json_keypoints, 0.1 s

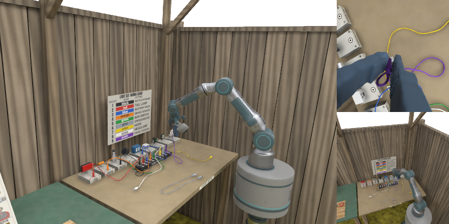R 647 -4 1011, 5 -37 -93, -63 71 -32, 10. Base. Camera -178 1619 1619, 47 -85 -23, -87 -49 5
{"arm": {"points": [640.3, 40.4, 1122.2, 656.2, -14.4, 1015.5, 637.0, 6.9, 1006.0]}, "base": [0.0, 0.0, 0.000]}

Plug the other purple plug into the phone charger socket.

{"arm": {"points": [678.0, 34.2, 1129.2, 694.5, -10.5, 1018.3, 681.1, 10.3, 1010.9]}}
